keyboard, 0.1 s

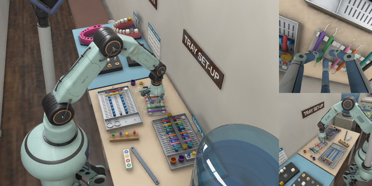R 70 1117 1142, 0 100 0, -10 0 99, 21, tips 0 -19 146, 17 9 146, -16 9 147. Base. Camera 1168, -1 67 74, 100 2 0

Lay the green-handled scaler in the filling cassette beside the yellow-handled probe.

> f3
